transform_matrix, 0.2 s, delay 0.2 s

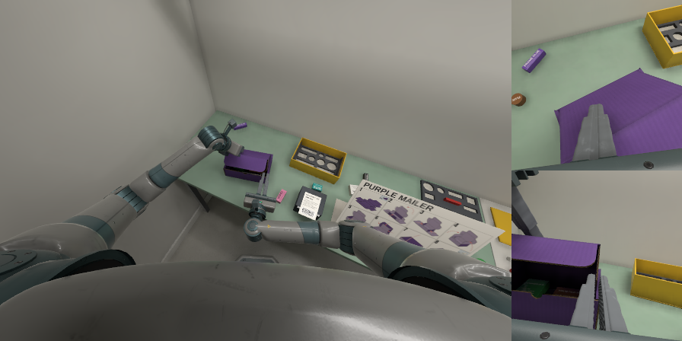R 534 -20 118, 98 -15 -12, -16 -99 -3, 8. L 658 103 158, 50 -30 -81, -50 -86 0, 0. Base. Head 3 57. Camera 125 6 807, 54 3 -84, 5 -100 0
right matrix: 0.116 -0.155 0.981 0.534 -0.053 -0.987 -0.150 -0.020 0.992 -0.035 -0.123 0.118; gripper: 0.008
left matrix: 0.703 -0.503 0.503 0.658 -0.406 -0.864 -0.297 0.103 0.584 0.005 -0.812 0.158; gripper: 0.000
base: 0.000 0.000 0.000
head: 0.049 0.999

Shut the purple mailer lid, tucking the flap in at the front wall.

right matrix: 0.153 0.129 0.980 0.504 0.013 -0.992 0.129 0.039 0.988 -0.007 -0.154 0.136; gripper: 0.000
left matrix: 0.704 -0.503 0.501 0.657 -0.407 -0.864 -0.297 0.102 0.582 0.005 -0.813 0.157
